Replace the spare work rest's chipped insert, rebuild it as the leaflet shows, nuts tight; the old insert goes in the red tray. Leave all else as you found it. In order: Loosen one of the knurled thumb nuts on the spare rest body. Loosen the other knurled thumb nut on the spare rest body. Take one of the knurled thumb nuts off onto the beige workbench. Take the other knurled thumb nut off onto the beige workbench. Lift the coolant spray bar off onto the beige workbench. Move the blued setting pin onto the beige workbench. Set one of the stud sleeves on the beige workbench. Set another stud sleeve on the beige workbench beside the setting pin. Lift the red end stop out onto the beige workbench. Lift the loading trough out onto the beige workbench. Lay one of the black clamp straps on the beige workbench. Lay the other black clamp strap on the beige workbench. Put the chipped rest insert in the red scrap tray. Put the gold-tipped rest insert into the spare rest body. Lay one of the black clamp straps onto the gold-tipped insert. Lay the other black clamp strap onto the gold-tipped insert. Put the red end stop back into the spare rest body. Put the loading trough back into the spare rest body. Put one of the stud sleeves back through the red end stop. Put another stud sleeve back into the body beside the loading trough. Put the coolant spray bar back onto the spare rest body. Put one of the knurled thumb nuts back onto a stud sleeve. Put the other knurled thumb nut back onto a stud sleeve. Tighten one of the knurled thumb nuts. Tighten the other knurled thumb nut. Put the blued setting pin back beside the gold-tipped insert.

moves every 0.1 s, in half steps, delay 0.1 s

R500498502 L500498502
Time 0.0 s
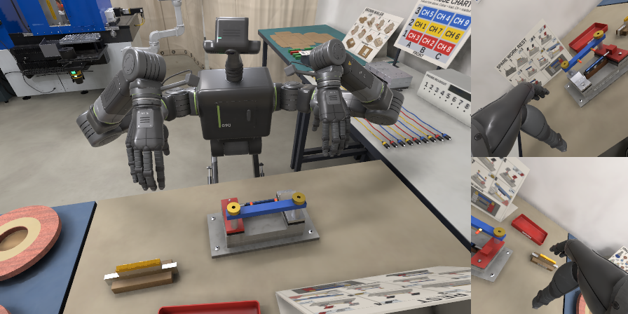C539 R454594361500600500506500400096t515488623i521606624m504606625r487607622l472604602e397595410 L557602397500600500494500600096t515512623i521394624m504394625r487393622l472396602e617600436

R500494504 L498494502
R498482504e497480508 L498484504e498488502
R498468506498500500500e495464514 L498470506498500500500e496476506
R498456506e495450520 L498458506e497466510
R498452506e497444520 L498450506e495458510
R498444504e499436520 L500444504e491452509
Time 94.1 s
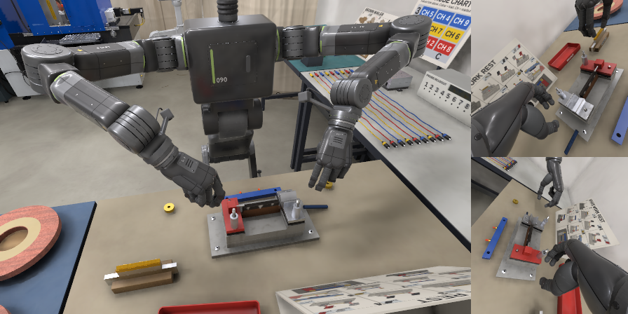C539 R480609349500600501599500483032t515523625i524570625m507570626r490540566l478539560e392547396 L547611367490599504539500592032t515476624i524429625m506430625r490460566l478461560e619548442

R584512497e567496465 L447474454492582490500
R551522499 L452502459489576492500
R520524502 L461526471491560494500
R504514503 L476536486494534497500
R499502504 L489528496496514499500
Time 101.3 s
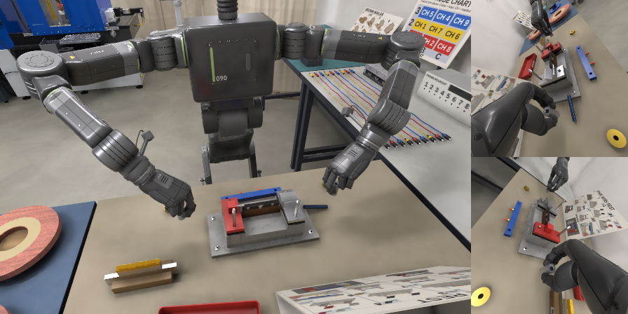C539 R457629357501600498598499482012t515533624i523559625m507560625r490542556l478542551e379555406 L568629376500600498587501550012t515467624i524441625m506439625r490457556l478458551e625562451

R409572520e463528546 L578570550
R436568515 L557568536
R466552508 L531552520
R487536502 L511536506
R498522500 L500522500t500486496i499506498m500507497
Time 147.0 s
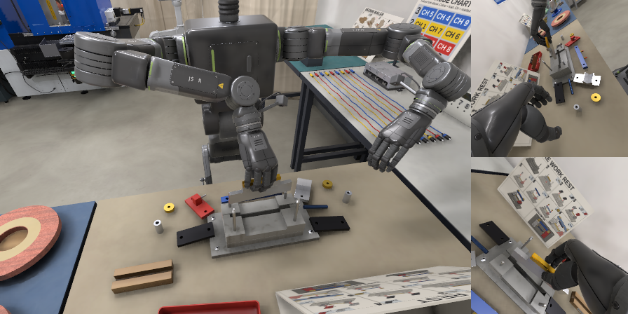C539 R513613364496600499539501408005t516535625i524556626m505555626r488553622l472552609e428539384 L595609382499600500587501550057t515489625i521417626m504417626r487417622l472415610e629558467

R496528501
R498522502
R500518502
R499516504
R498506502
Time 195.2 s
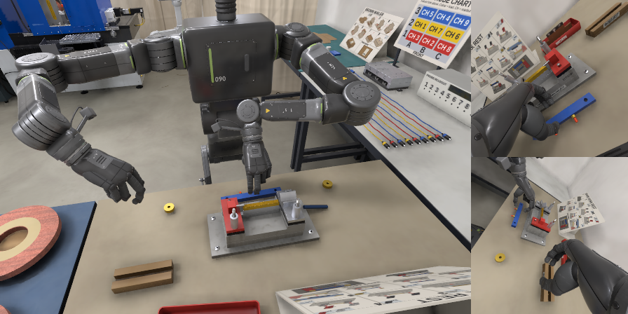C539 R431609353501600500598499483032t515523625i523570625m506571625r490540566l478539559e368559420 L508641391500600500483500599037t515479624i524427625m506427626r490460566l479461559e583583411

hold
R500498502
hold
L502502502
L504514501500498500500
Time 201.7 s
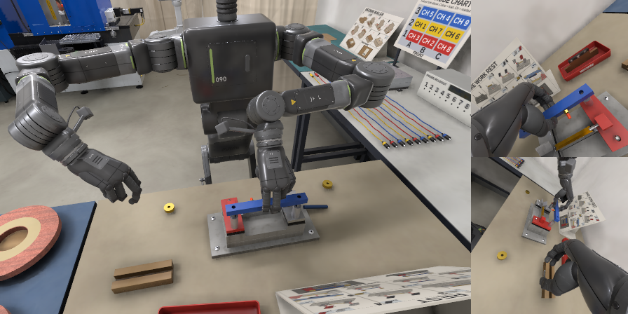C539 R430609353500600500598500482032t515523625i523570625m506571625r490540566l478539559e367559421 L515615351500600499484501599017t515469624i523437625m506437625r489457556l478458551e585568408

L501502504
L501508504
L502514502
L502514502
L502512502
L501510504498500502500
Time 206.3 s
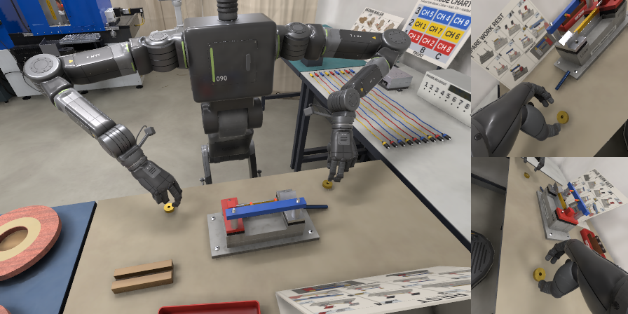C539 R444642380500600500591500458044t515517625i523576625m506577625r490540566l478539559e363565430 L573639401500600500510500600044t515483625i524424626m506424626r490460566l479461559e630567478

hold
hold
hold
hold
R500500498 L501500496
R501500496
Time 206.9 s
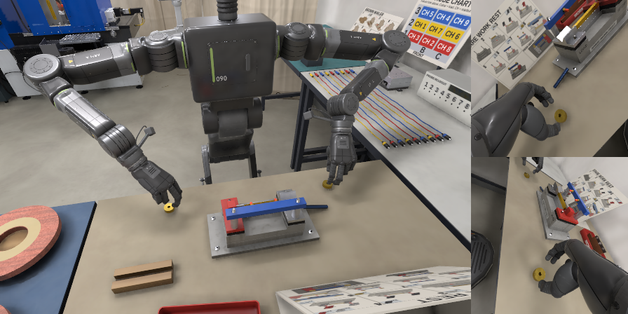C539 R444642380500600500591500458044t515517625i523576625m506577625r490540566l478539559e363565430 L573641402500600500509500600044t515483625i524424626m506424626r490460566l479461559e630568478

hold
hold
hold
R498512502t500501500m500499500 L498514500t500499500i500501500m500501500
R497526504 L496528501
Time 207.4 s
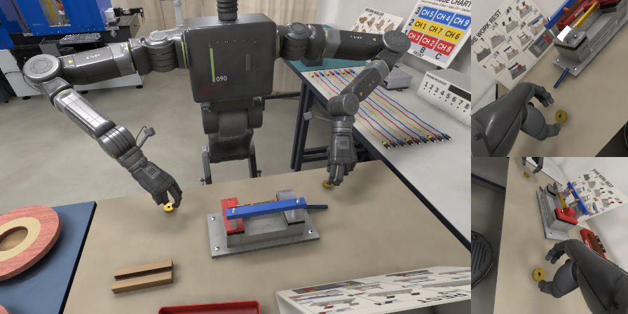C539 R444642379500600500591500458044t515517625i523576625m506577625r490540566l478539559e363565430 L573641401500600500509500600044t515483625i524424626m506424626r490460566l479461559e630568477

R498534502 L496536501
R498534500 L498534502
R498530500 L500530500498498498500
R498526502 L500524502
L500514500500500500500
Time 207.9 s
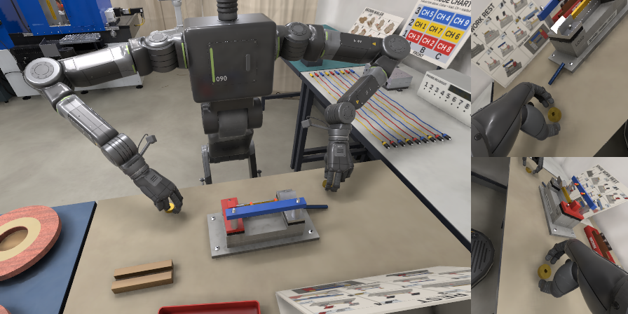C539 R443650380500600500591500458042t515518625i523576625m506576625r490540566l478539559e364567428 L572649401500600500509500600042t515482625i524425626m506425626r490460566l479461559e629571475

hold
R502498500
Rt500503500i500498500m500497500 Lt500496500i500504500m500503500
Rt500509500i500492500m500492500 Lt500494500i500506500m500509500
Rt500505500i500494500m500495500 Lt500494500i500506500m500506500
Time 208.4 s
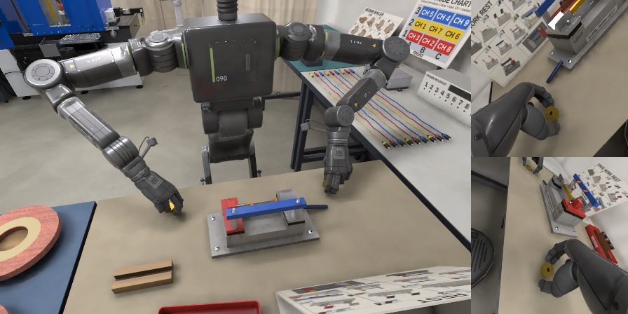C539 R443651380500600500591500458041t515519625i523575625m506575625r490540566l478539559e364567428 L572651401500600500509500600041t515481625i524426626m506426626r490460566l479461559e629572474

Rt500507499i500497500m500497499r500500499 Lt500494500i500506500m500506500
Rt501514496i500494499m500494498r500500497l500500497 Lt500494500i500505500m500504500
Rt502521494i499491498m500490497l501500497 Lt501495499i500502499m500503499
Rt501519494i499490498m500490497r500500497 Lt501487496i499505498m500506497r500499498l500499498
Rm500489497r500500497l501501498 Lt502480494i499508497m500509496r500500497l501500497
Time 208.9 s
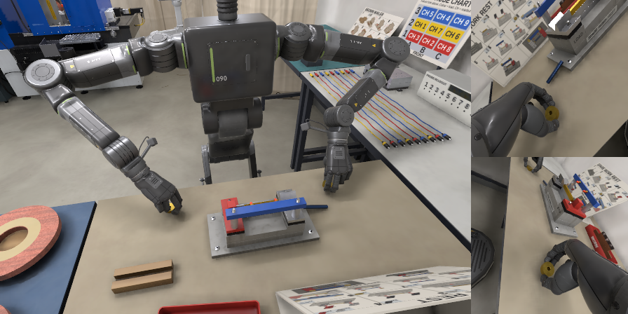C539 R443651380500600500591500458025t516529624i524569625m506569625r490540563l479539557e364567428 L572651401500600500509500600027t515475625i524433626m506433626r490460566l479461559e629572474

Rl501500498 Li499509498r500500497l501500497
Rr500500497l500500498 Lt501481494i499510497m500510496r500500497l501500498
Rt501518494m500490496l500500498 Lr500500497l500500498
Rr500501497l500500498 Lt501481494r500500497l500500498
Lr500500497l500500498
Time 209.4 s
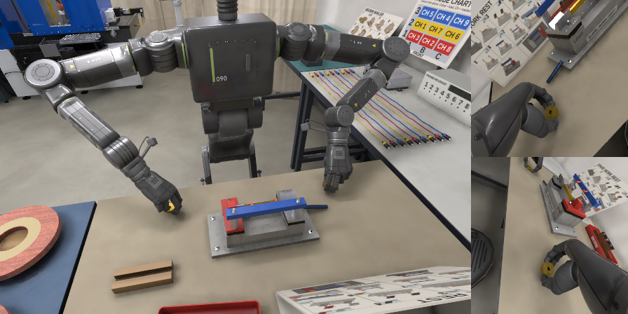C539 R443651380500600500591500458024t516529624i524568625m506568625r490540559l479540554e364567428 L572651401500600500509500600025t515473624i524434625m506434625r490460562l479461556e629572474

Ri499491497l500501498
R500492500r499501498 L500490500r500499497l500499498
R502476498 L500476498500498500500
R512450492500494500500 L492452488498490500500
R527424483500484500500r500502499l500501499 L480426476500476500500r500499499l500499499e498490467
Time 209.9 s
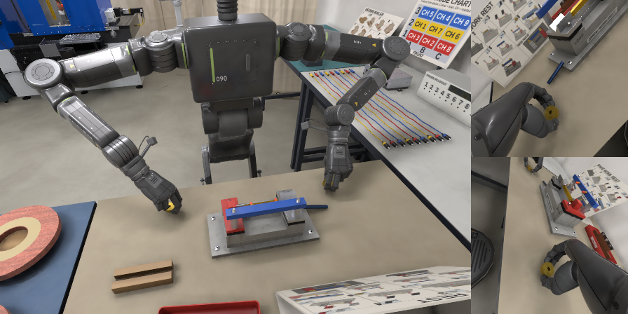C539 R443650380500600500591500458024t516528624i524567625m506568625r490542556l478541552e364567428 L572649401500600500509500600025t515473624i524434625m506434625r490459557l479460552e629572475

R550414468500468500500 L461412455500458500500e490500421
R575418452500454500500 L447418432500436500500e468516362
R592430441502444500500e565486396 L436430415502422500500r499499499l500499499
R598434438502440500500e587486385 L431434409502416498500
R596436440500440500500 L429436410500416498500
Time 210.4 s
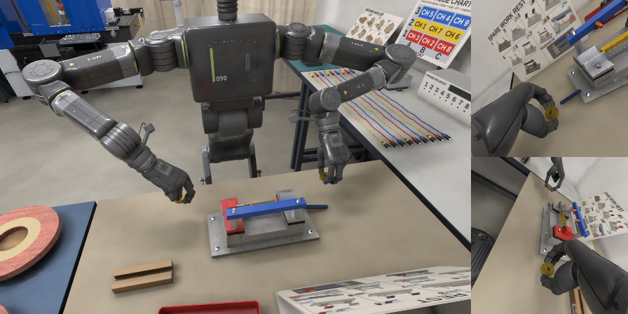C539 R458631371500600500599500487024t516528624i524567625m506568625r490543556l478542551e372564414 L562631389500600500467500594025t515473624i524434625m506434625r490458556l478459551e623573451

R598434442500440500500 L426434414500414498500e373484335
R597432444500442500500 L426432416500414498500e365442356
R597432446498442500500 L428430416498414498500e359414380
R590440449498444500500 L433438421498420498500e364410409
R581452455500450500500 L441450431498430500500
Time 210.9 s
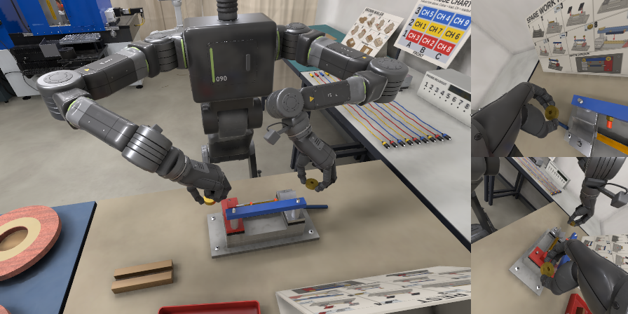C539 R482615355500600500592500539024t516528624i524567625m506568625r490543556l478542551e401561389 L544615366500600500412500547025t515473624i524434625m506434625r490458556l478458551e592565412

R561474468500464500500 L456472450498448500500e403440462
R535502484498480500500 L476502473498470500500e440462481
R513516496498492500500 L492512490498488500500e473480493
Le494496499
R500502502 L502502502
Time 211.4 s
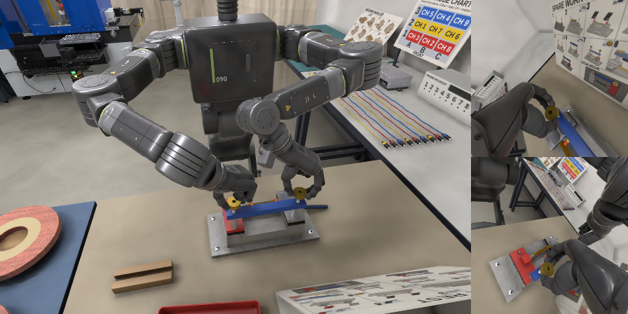C539 R495611348500600500578500563024t516528624i524567625m506568625r490543556l478542551e423560382 L535611354501600500400501509025t515473624i524434625m506434625r490458556l478458551e571553403

L502500502
hold
hold
hold
R501496504 L501496506
hold
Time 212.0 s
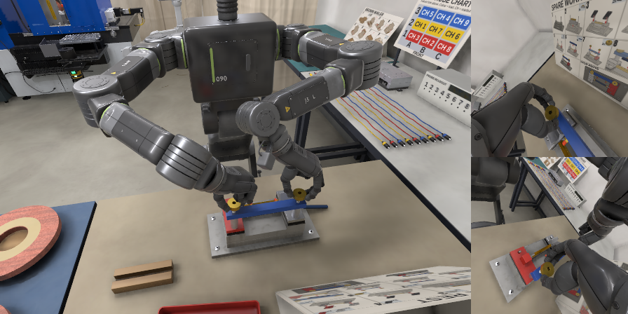C539 R495611348500600500578500563024t516528624i524567625m506568625r490543556l478542551e423561382 L535611354501600500400501509025t515473624i524434625m506434625r490458556l478458551e571553403

R501496504
hold
hold
R497502504501500496500 L501504504502500502500
R495508503501500494500 L503510505504500503500e498496500
R497512504 L501512504e494490499
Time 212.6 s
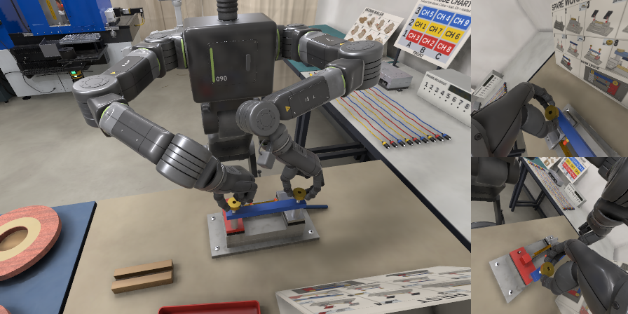C539 R495611348501600500578499562024t516528624i524567625m506568625r490543556l478542551e422561382 L535611355500600500400500509025t515473624i524434625m506434625r490458556l478458551e572553403

R500510502500500498500 L500508502e492488499
R502508502 L500506502e492488499
R502508502 L502506502e494492499
R501504504 L502502502e496496499
L501500504
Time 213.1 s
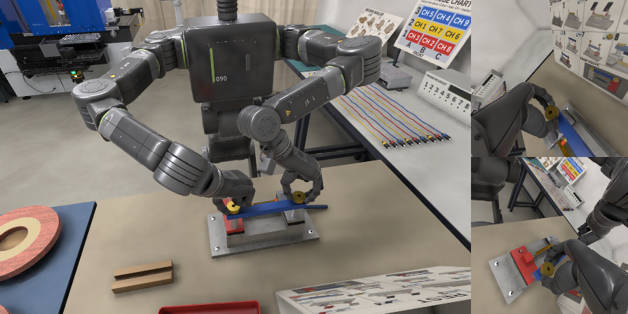C539 R495614348503600501578497562024t516528624i524567625m506568625r490543556l478542551e421563382 L535614355500600501400500509025t515473624i524434625m506434625r490458556l478458551e571550403

hold
hold
R502500502500504500500 L502500502500504500500
R501498504500512500500 L502500502500512500500
R501498504500524500500 L502500502500524500500
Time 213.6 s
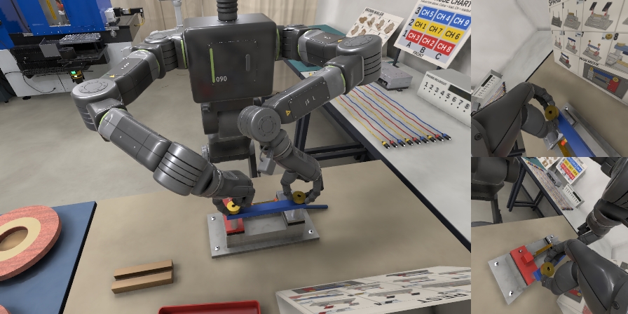C539 R495614348503600501579497561024t515528624i524567625m506567625r490543556l478542551e421563382 L535615355500600501401500511024t516473624i524434625m506434625r490458556l478458551e571550403

R501500504500536500500 L502500502500536500500
R501500504500550500500t503519495m499490496 L502500502500552500500
R501498504500564500500e442484518 L502500502500564500500e540482517
R501498504500578500500 L502500502500578502500
R501500504498588500500e445456523 L502500502502586502500e536492516
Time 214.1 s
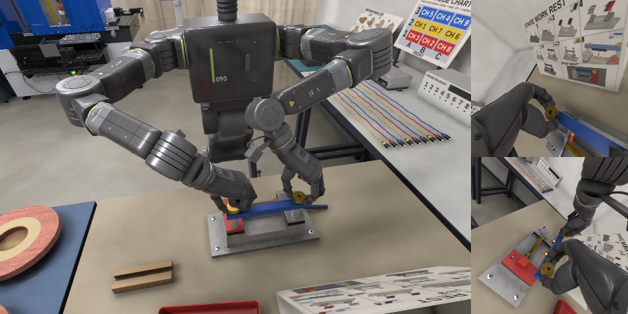C539 R495614348503600500597498523024t515528624i524567624m505567624r490543556l478542551e411562385 L535615355501600501414500550024t516473624i524434625m506434625r490458556l478458551e577547406

R502500502498582500500e464442518 L502500502500582500500
R502498502500572498500 L502500502500574500500
R502500502500566498500 L502500502500568502500
R504500503500566500500e511436506 L500500500500564502500e547498531
R504500503500566502500 L500500500500564502500
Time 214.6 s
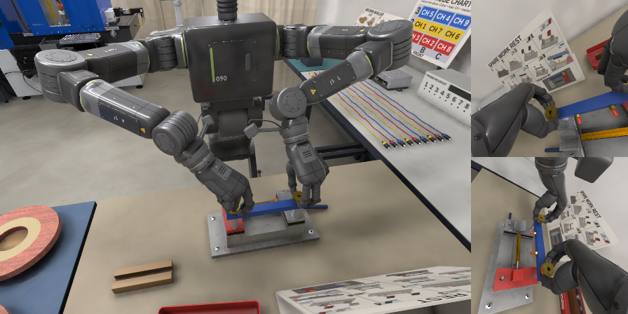C539 R495614348502600498591497459024t516528624i524567624m505567624r490543556l478542551e402549389 L535615355502600501464499593024t516473624i524434625m506434625r490458556l478458551e592545413

R502500502502564500500e527456499 L500498500500564502500t500481494i498508498r500499500
R502500502502566500500 L500500502500566502500
R502500500500576500500 L500500502500574500500e535500531
R502498500500586502500 L500500502500584500500e528492527
R502498500500584500500 L500500502500582502500
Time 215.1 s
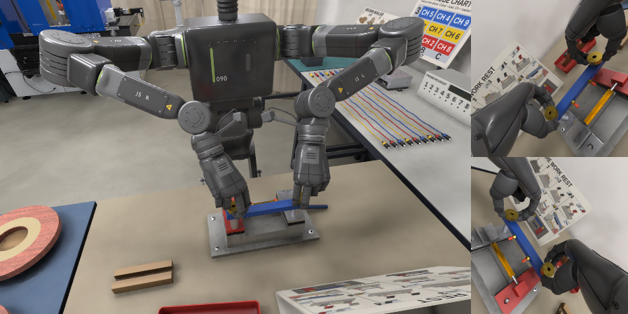C539 R495615348500600498551498414024t515528624i524567624m505567624r490543556l478542551e408539389 L535615355502600501523499597025t515473624i523434625m506434625r490457556l478458551e602545421

R502498500500578500500 L500498502500576502500
R502498500500574502500 L498498502500572502500
R502498500500574502500e572498484 L496498499500572500500e508552499
R500498500500576500500 L498498502500574502500e504582491
R500498500502578500500 L498498502500578502500e494594487
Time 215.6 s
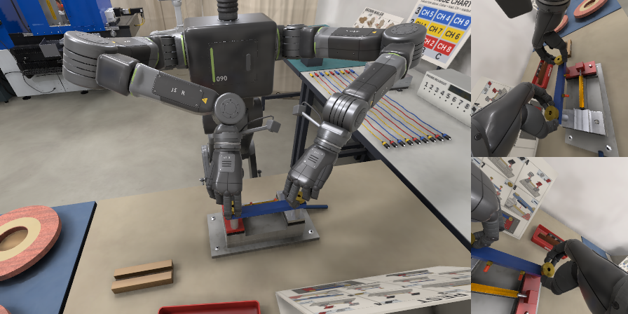C539 R495614348500600499487498401024t515528624i524567624m505567624r490543556l478542551e423539384 L535615355502600500578499563025t515474624i523434625m506435625r490457556l478458551e606550424

R500500498502584500500e577512491 L498498502500586500500e472582475
R498498500502594500500 L498498502500596500500
R498498500502596500500 L498498502502596500500
R498500502502586500500 L498498502500584500500
R498498502500562500500e543518499 L498498502500562500500t499480494i500508498
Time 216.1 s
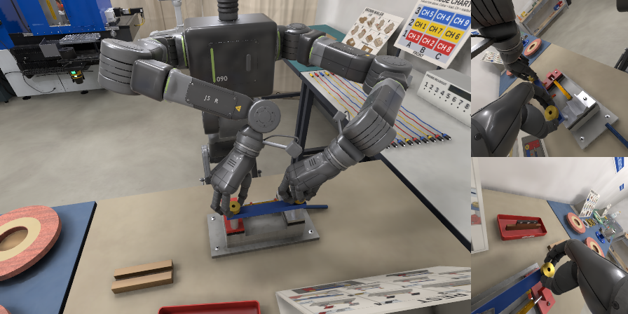C539 R496615348500600500422500437024t514528624i524566624m505567624r490543556l478542551e441543382 L535615355500600500600500492025t515474624i523434625m506434625r490457556l478458551e599567417

R498498502500538500500 L498498502500538500500
R498498502502522500500 L497498504500522498500
hold
Rt504520494
R497498504500500500500
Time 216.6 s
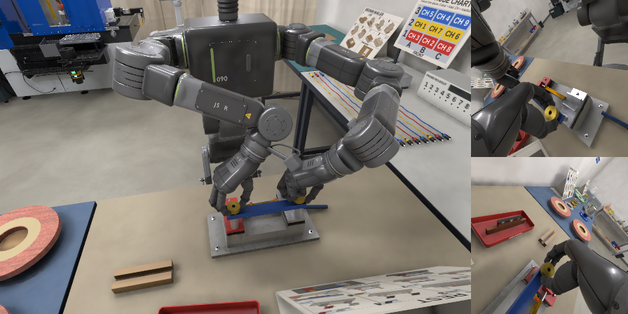C539 R495615348500600500409500458024t514528624i524566624m505567624r490543556l478542551e447545382 L535615355500600500594500467024t514474624i524435625m506434625r490457556l478458551e591567412

hold
hold
R498498502502496500500t502516496i499494499m501493498 L498496502500496500500t501484496i499506499m500508498
R498498502500490500500t501506498i499498499m500497499 L498496502500490500500t500494499i499502500m500503499
R498496502500474500500t500499500i500501500m499500500 L498496502500474500500t500501500i500499500m500500499e520492512
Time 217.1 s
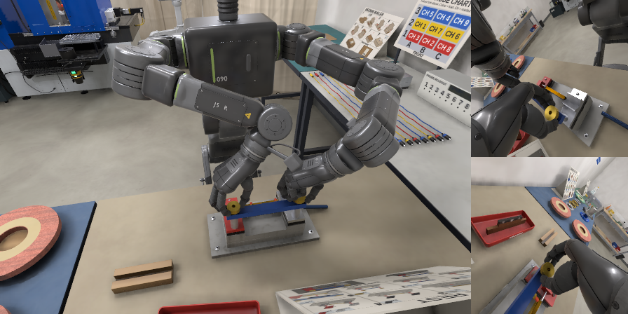C539 R495614348500600500410500456025t516527624i524567625m506567624r490543556l478542551e447545382 L535615355500600500595500469025t514474624i524434625m506434625r490457556l478458551e591567412

R498498502500456500500m499501500 L498496502498456500500t500501500m500499500
R498498502500428500500t499498500i500501500m500502500e453478502 L498496502498428498500t500501500i500498500m500498500
R500498502500406500500t499498500i500502500m500503500 L500498502500404498500t501501500i500498500m500498500
R497496504500402500500t499497500i500503500m500504500 L499496504500400500500t501503500i500496500m500496500e558468549
R497498504500410498500i500501500m500502500e423488509 L497496504498410502500
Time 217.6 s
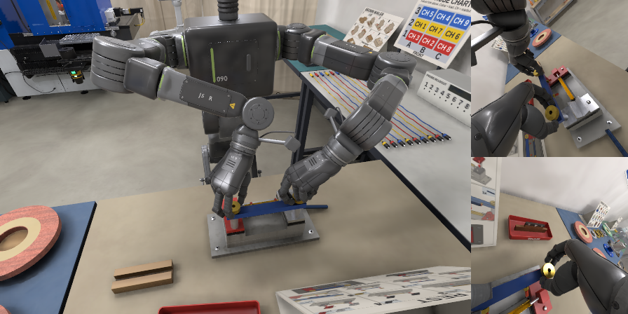C539 R496614348499600500447500415031t516524624i524569624m505570624r490543556l478542551e437541382 L535615355501600501597499525031t514477624i524431625m506431625r490457556l478458551e602565419

R495498503500416498500t500497500i500501500m501501500r500499502l500499501 L496498501498416502500i500497500m500497500r500501502l500501501
R498496502500420498500i500502501r500498506l501498505 L496496499498420502500r500502504l500502504
R498500502500424500500m501501501r500498504l500499504e433504512 L498502502500422500500r500501503l501502506e501462506
R498498500500424498500t500499500r500497504l501498504 L500498502500422500500i499499500m500499500r500501506l500501504
R498498502500420498500i500501500r500498504l501499504e440502518 L500498502500418500500l500500503
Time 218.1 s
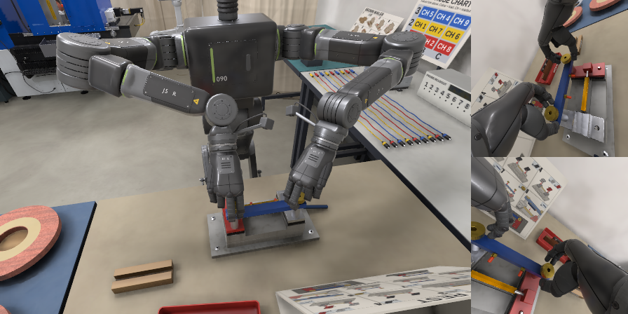C539 R495614348499600500516500401036t515521624i524572625m506572625r490541560l478540555e419540385 L535615355501600500557500582037t514479624i524428625m506428625r490459560l478460555e608554425

R498500502500414498500l501499504e448494519 L498498502500414500500r500501505
R498498502500414500500 L498496502498412500500r500500502l501500502
R498496500500422498500r500500502 L498496500498420500500t501500500r500500502e460490464
R498498500500430498500l500500501 L500498500500428500500
R500498500500434498500r500501501 L500498502500432500500l500501501
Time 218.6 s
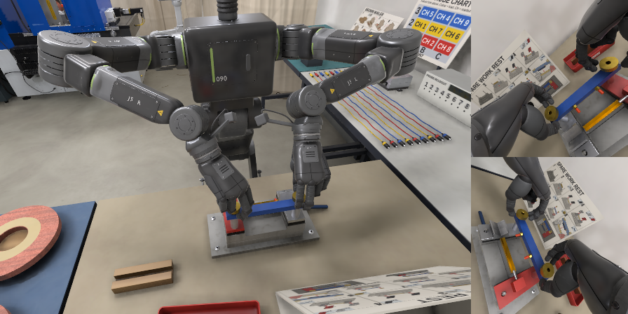C539 R495614348499600500576501436037t515521624i524573625m506573625r490539565l479539559e407540389 L535614355500600499490501600037t515479624i523427625m506427625r490460565l478460558e602551420

R502496500500432500500r500501501e485564493 L499498504500432498500
R502498502500428500500e492594488 L500498502500428498500
R499500504500424500500e504606489 L500498502500424500500
R498500502500412500500e527602486 L500498502500412500500
R500498502500396500500 L499500504502398500500e416502459
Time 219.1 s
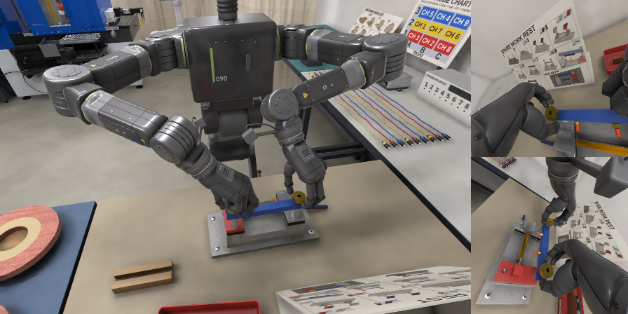C539 R495614348499600500600501492037t515521624i524573625m506573625r490540566l479539560e405557388 L535614355500600499433501575037t515479624i523427625m506427625r490460566l478461559e589551411

R502498502500396498500 L499498504502400500500e413480464
R504496503500414498500t500501500m500499500 L502496502500416498500e427478475
R501498504500442500500t500505500i500495500m500495500 L502498502500442498500t500495500i500504500m500505500
R501496504498466500500m500495500 L499498504500466500500
R501496504498486502500t500505500i500495500m500495500 Li500505500m500505500
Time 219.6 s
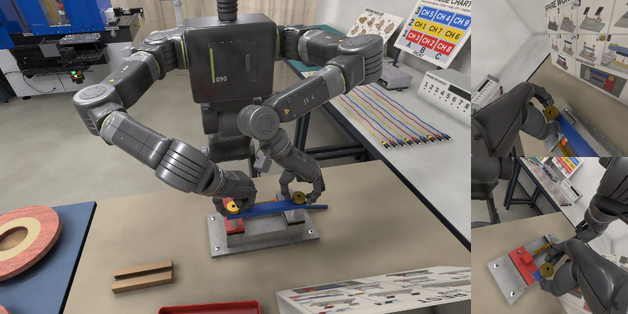C539 R495614348501600501581499559032t515523624i524571625m506570625r490540566l479539560e420566383 L535615355501600500401501514033t515477624i523429625m506429625r490460566l478461559e572550403

R502498502500500502500t500504500i500495500m500496500 L502498502500500500500t500496500i500505500m500505500
R502500502500518502500t500504499i500498499m500498499 L502498502500518500500i501500500m499500500
R500500502500536500500t501512497i499496499m500495498r500500498l500501498 L500500502500534500500t499500500i500501500m500501500e517488507
R500500502500562500500t502520494i499492498m500492497r500500497l501500497 L500500502500562500500t500492498i499504499m500504498r500500499l501500499
R500498502500588500500t503521494i499491498m500491497r500500497l501500497 L502498502500588500500t501484495i499509498m500509497r500500497l501499497
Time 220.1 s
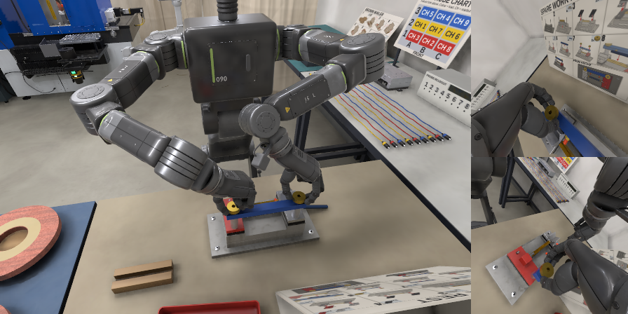C539 R495615348500600500588500547026t515526624i524567625m506566625r490540565l479539559e419566383 L535615355501600500404501526028t515474624i524432626m506431626r490460566l478461559e573549404

R502498502498598500500t503521494i499490497m500490496r500500497l501500497e426472526 L501498504500600500500t501480494i499511497m500511496e573478535
R502498502498594500500r500500497 L502496502500594500500r500500497l501499497
R502498502500586500500i498490497r500500497l500500498 L502496502500586502500t500480494m500511496r500500497
R502498502500582500500r500500497l500500498 L502496500500580502500i498510497l500500498e560496537
R502498502500580500500e489474504 L502496502500578502500r500500497l500500498
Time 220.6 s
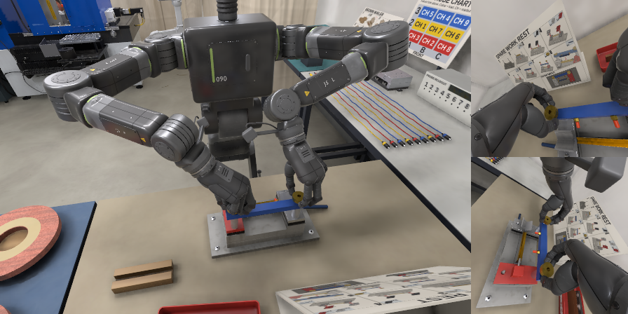C539 R495615348499600500596501471024t515527624i524566625m507566625r490540560l479539555e403560388 L535615355500600500452500588025t516473624i524434625m506433625r490460561l479460555e589545412

R501498504500580500500r500501497l500501498 L500496502500578500500l500500498
R502498502500582500500 L500496502500580500500r500499497l500499498
R502498502500586500500 L500496502500586500500e542494538
R502498502500590500500t504521494r499501499l500501499 L500498502500588502500
R502496502498584500500 L500496502500582502500r500499498l500499499
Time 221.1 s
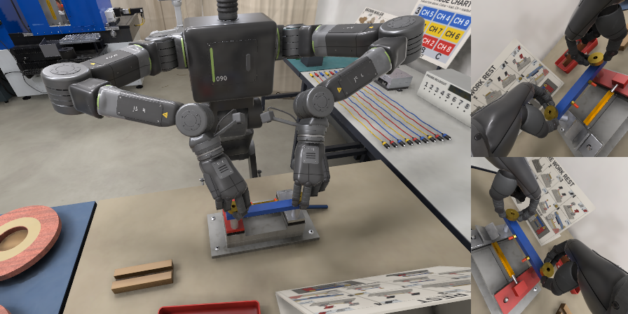C539 R495615348500600501553500415024t514527624i524566625m507566625r490541557l479540552e404555388 L535615355501600500522500598025t516473624i523434625m506433625r490459558l478459552e602545421

R502496500500576500500 L500496502500574502500
R502496500500572502500t505521494r500502499l500501499 L500496500500570500500
R502496502500572502500 L498496500500572500500r499499499
R502496502500574502500e570500484 L498496500500574500500e505574493
R502498500500576500500 L498496500500576502500e496594487
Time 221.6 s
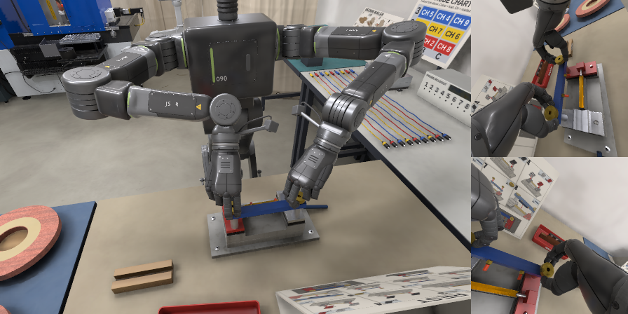C539 R495615348500600500490500401024t514527624i524566625m507566625r490543556l478542551e417556383 L535615355501600500576499565025t516473624i523434625m506434625r490458556l478458551e606548424

R502498500502584500500 L498496502500586502500i499508498m500508497e478588476
R502498502502598500500e593486492 L498496502500600500500
R502498502502600502500e600458497 L498496502500602500500
R502496502502588502500e585458503 L498496502500588500500
R500496502502566502500t504512497i499495499m499495498e562472505 L496494501500566500500t499488497i499505499m500505499
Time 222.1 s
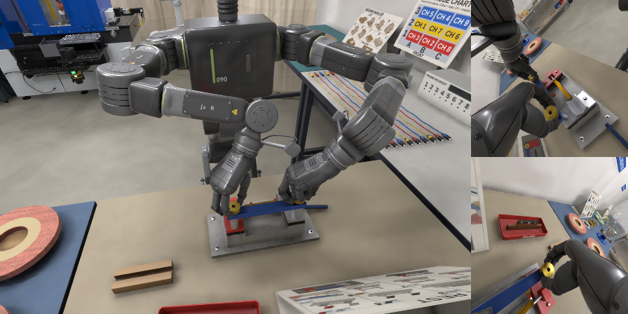C539 R495615348500600500423500436024t514527624i524566625m507566625r490543556l478542551e437553381 L535615355500600499600500492025t517473624i523434625m506434625r489457556l478458551e599565417

R500496502500540500500t500501500i500499500m500499500 L496496501500540500500t500499500i500501500m500501500
R500496502500520500500t500499500i500501500m500501500 Lt499501500i500499500m500499500
R500496502502504500500t501498500i500501500m501501500 L497496504500504498500t499502500i500499500m500498500
R500498502502486500500t501498500i500502500m500501500 L497496504500488498500t499502500i500498500
R499498504500468500500t501498500i500503500m500502500 L499498504500470498500t499502500i500497500m500497500
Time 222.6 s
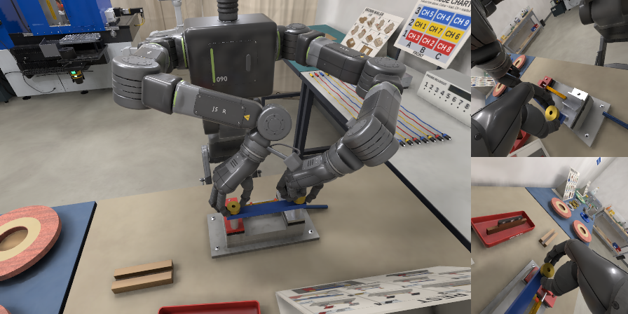C539 R495615348500600500410500456029t513524624i524568625m507568625r490543556l478542551e445550381 L535615355500600499595500469029t517476625i524432625m506432625r489457556l478458551e592566412

R499498504500444500500t501496500i500504500m500505500r500499502l500499501 L499498504502444498500t498504500i500496500m500495500r500502502l500501501
R499496504500418500500r500500504l501498505e443478502 L499498504500416498500t498503500i500496500r500502506l501502505
R497496504502402500500i500502500r500499504l500498504 L499498504500402500500r500500505l500501503
R495498503500404500500r500498506l501498504e419480508 L499498504498404502500r500500503l501501505e551462544
R495498503500412498500i500501500l501498503 L497498504498412500500r500500502l501501504
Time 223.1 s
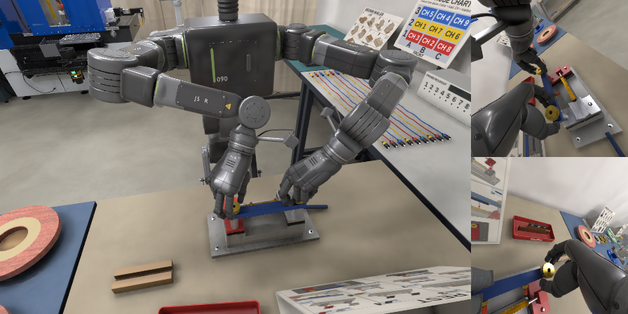C539 R496614348499600500454500411037t515521624i524572625m507573625r490542560l478540555e434546382 L535615355501600500595499531038t515480625i524427626m506427626r490459561l478460555e603564420

R498498502500418498500r500500503l501499503 L498496502500416500500
R498498500500420498500r500500502e432502514 L496498501500420502500r500500502l500500502
R498498500500424500500r500500502l500500501 L498500502500424500500r500500502l500500501e500492500
R498498502500422500500l500500501 L499500504500420500500r500500502
R498500502500418498500e446500519 L500498502500414500500r500500502
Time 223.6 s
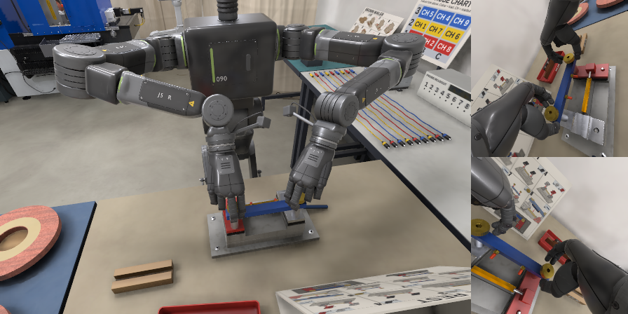C539 R495614348499600500523500403038t515520624i524573625m507574625r490541565l479538558e416545385 L535615355501600500552499585038t515480625i524427626m506427626r490459564l478461559e608555425

R498498502502414498500l500501501 L498494500498410500500t500499500
R498496500500418498500e467494514 L498496500498416500500
R498498500500424498500 L498498500498424500500
R498498500500430498500 L500498502500428498500
R500498500500430498500 L500498502500428498500
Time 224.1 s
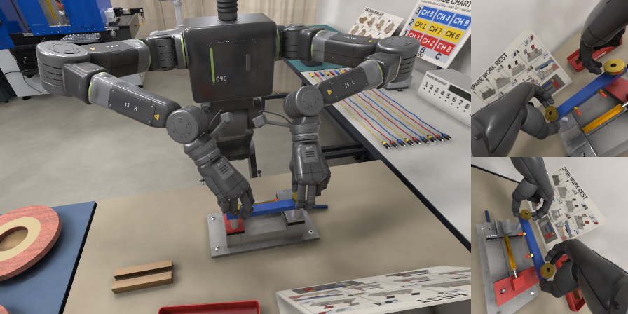C539 R495615348499600500581501441038t515520624i524573625m507574625r490541566l478539559e405545389 L535614355500600499484501599038t515479625i524427626m506427626r490459566l478461559e601555419

R500498500500428500500e497572491 L500500502500426498500
R502498502500424500500 L500500502500424500500
R499498504500416500500e522596488 L500498502502418500500e434504460
R500496502500402498500 L499498504502404500500e420488459
R498502502500398500500 L501498504502400498500e411462462
